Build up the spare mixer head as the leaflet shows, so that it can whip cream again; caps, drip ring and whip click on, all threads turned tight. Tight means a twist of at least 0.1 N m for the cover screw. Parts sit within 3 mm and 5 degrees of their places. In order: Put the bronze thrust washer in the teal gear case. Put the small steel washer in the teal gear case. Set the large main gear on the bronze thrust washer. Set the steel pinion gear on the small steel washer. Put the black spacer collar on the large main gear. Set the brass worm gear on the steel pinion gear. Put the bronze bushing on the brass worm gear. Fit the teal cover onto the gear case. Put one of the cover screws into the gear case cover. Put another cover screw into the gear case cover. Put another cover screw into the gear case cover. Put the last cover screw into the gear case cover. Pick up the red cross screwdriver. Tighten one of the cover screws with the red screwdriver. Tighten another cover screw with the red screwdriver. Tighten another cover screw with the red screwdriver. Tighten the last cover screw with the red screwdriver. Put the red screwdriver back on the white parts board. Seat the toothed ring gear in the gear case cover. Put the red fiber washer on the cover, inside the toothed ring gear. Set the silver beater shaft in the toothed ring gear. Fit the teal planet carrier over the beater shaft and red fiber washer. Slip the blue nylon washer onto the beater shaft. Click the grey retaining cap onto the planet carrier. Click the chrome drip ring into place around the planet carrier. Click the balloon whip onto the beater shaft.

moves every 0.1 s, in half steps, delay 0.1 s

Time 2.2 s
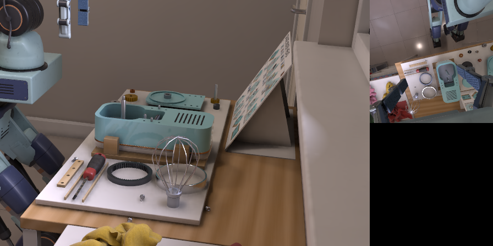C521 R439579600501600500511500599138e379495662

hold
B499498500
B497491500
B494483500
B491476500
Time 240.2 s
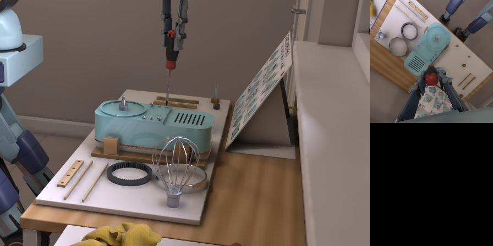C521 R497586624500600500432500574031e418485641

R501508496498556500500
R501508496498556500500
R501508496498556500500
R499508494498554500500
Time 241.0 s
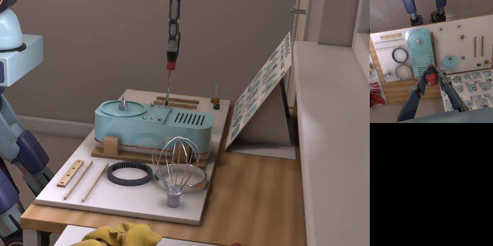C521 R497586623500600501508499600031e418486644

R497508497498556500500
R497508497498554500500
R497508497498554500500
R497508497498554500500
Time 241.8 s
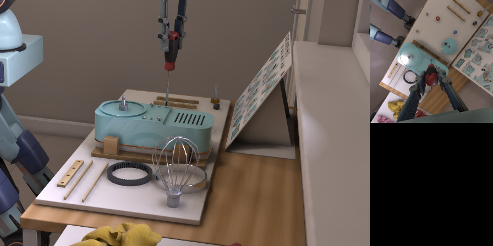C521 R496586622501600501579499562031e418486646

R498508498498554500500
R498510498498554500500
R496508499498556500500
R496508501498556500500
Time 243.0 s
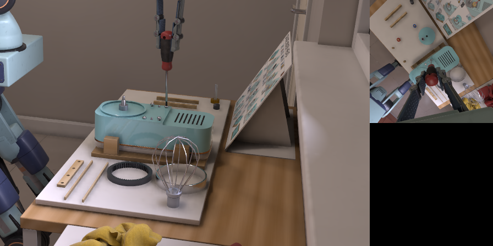C521 R494586622500600501584500446031e418486652

R498508502498556500500
R498508502498556500500
R498508502498554500500
R500508502498556500500
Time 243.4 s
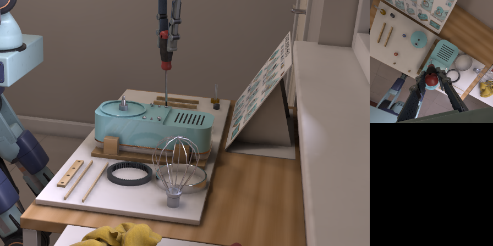C521 R493586623500600501555501417031e418486654

R501508504498556500500
R501508504498556500500
R500508502498552500500
R502508502498532500500
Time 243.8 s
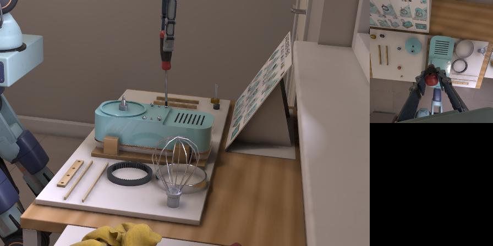C521 R493586623500600501517501401031e419487657

hold
hold
R500508498
R500506498
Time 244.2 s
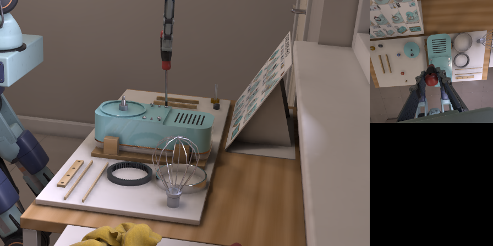C521 R493586624500600501503501400031e419487658

R500498500
R502488500498494498500
R502486500498456498500
R500492500500416500500
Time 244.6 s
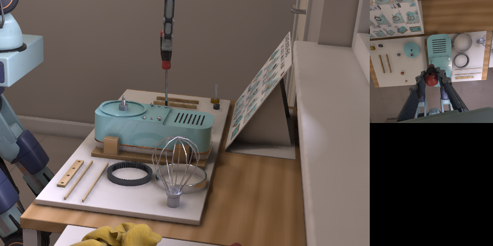C521 R493586624500600500505500400031e418487658

R502500502500400502500
R502500502500398500500
R500500502502396500500
R500500502502396500500
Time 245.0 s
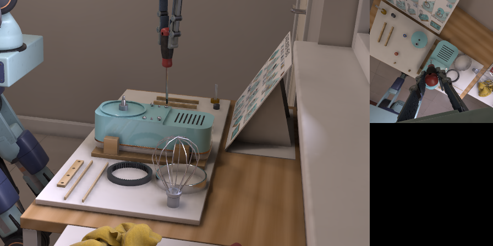C521 R494585624500600500568499427031e417486654

R502500502500398500500
R502500502500398500500
R502500500500396500500
R502500502502396500500
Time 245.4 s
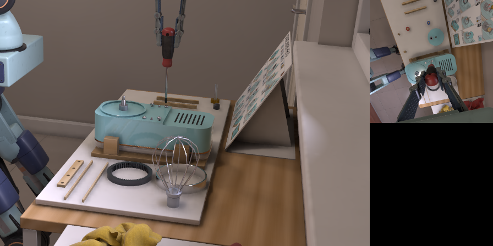C521 R494585624501600500600499496031e416485650

R500500502502398500500
R500500502500396500500
R502500502500396500500
R502500502500396500500
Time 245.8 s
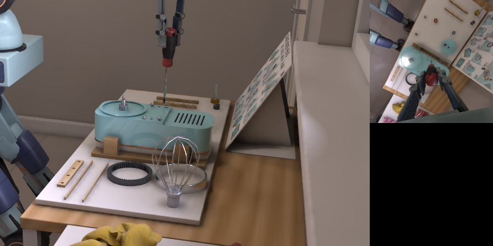C521 R494585624501600500573499569031e416484646

R502500502500396500500
R502500502500398500500
R502500502502396500500e501500494
R500500500502396500500
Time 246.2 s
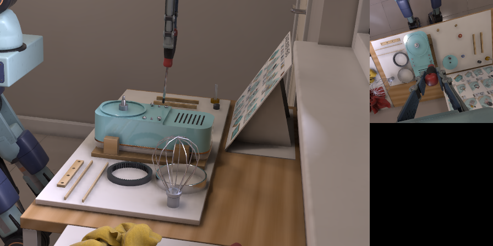C521 R495585625500600500502500600031e416484644

R500500502500396500500
R502500502500398498500
R502500502500396498500
R502498502502394500500
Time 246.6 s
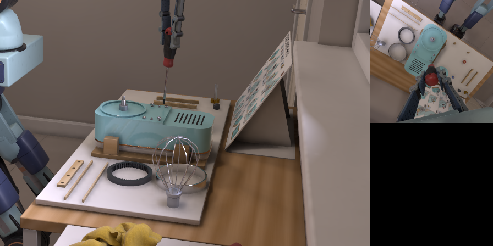C521 R495585625500600500431500572031e415484642

R502498502502396500500
R502500502500404500500
R500500500500440498500
hold
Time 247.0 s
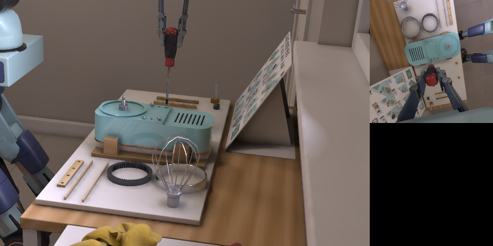C521 R496585625500600500400500503031e415485639

R498500500500498500500
hold
hold
R498504500
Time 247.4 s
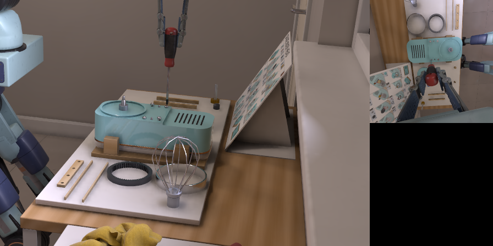C521 R495585625500600500400500494031e415484639

R496508501
R498514500
R498516500500504500500
R500516500500522500500
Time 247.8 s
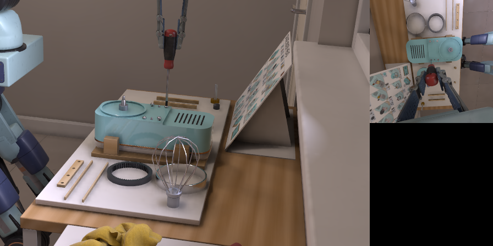C521 R495586625501600500400501494031e415484639

R502516500500542502500
R504512499500554502500
R503510497500556502500
R502510498500556500500
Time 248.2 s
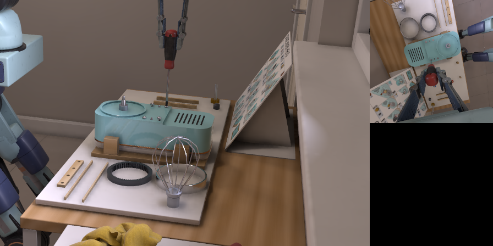C521 R496586625501600500402501521031e416485639

R502510498500554500500
R502508498500554500500
R503508495500556502500
R501508496500556502500
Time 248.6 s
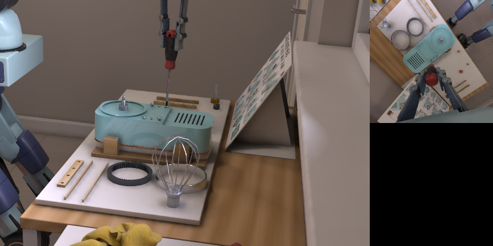C521 R496586625501600500419501558031e416485641

R501508496500554500500
R499508496498554500500
R501508496498556502500
R499508496500556502500
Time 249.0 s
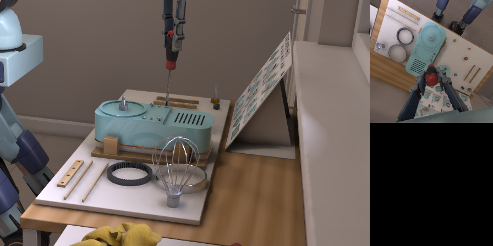C521 R496586624501600500448500586031e417485642

R499508494500554500500
R497508497498556500500
R499508496498556502500
R497508497498554502500
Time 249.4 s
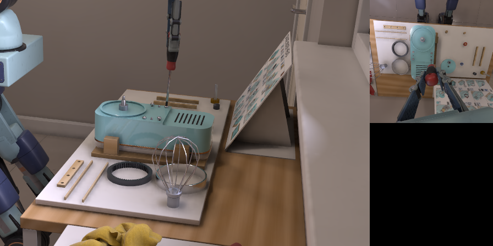C521 R497586623501600501488500599031e418485643

R497508495500554500500
R497508495498556500500
R497510497498556502500
R497508497498554502500
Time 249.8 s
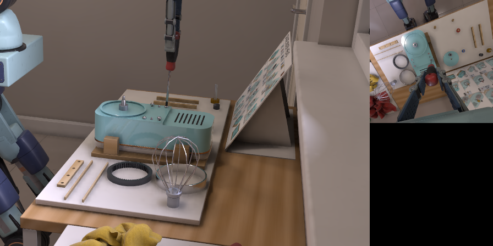C521 R496586622501600501528499596031e418485644

R495508497498554502500
R495508497498556502500
R495510497498556502500
R495510497498556502500
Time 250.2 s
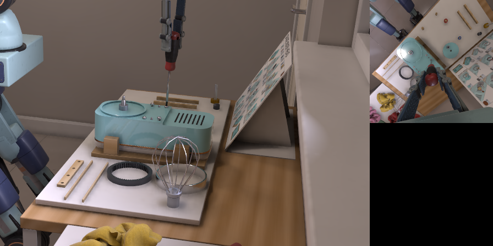C521 R496586622501600500564499577031e418486646

R495510497498556502500
R495508497498556502500
R494510499498554502500
R494508499498554500500
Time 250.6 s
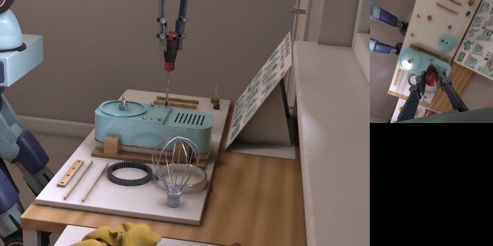C521 R495586622501600501590499544031e418486647

R494508499498556502500
R496508499498556502500
R496510499498554502500
R494510501498556502500
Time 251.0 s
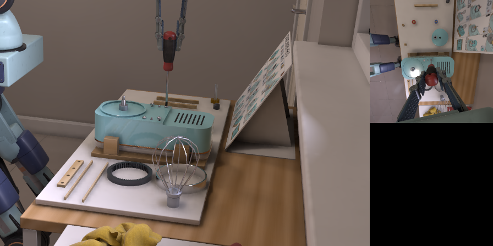C521 R494586622501600500600499505031e418485649

R496508501498556502500
R496508501498554502500
R496510501500556500500
R494510501500556500500
